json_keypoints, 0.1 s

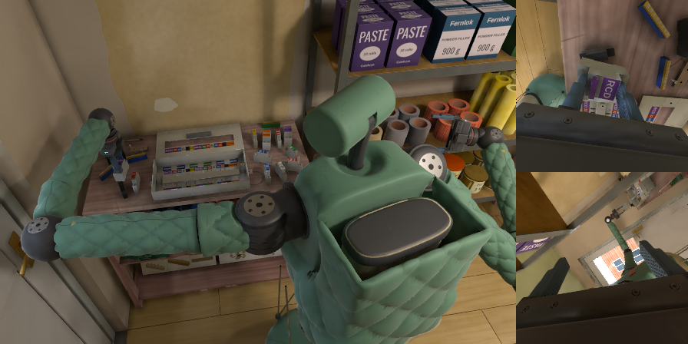R 282 -514 273, 50 86 5, -31 23 -92, 110. L 722 580 152, 1 0 -100, 93 -36 1, 44. Base. Camera -461 454 1139, 66 -26 -71, -38 -92 -2
{"right": {"points": [221.9, -617.9, 267.4, 301.9, -529.2, 333.4, 262.1, -499.2, 213.3]}, "left": {"points": [721.4, 579.7, 272.3, 752.1, 568.5, 152.6, 692.5, 591.5, 152.1]}, "base": [0.0, 0.0, 0.000]}

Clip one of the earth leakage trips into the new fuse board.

{"right": {"points": [221.5, -618.1, 267.3, 301.5, -529.4, 333.4, 261.6, -499.4, 213.3]}, "left": {"points": [712.7, 514.5, 272.5, 737.4, 506.2, 152.5, 687.7, 522.5, 152.5]}}
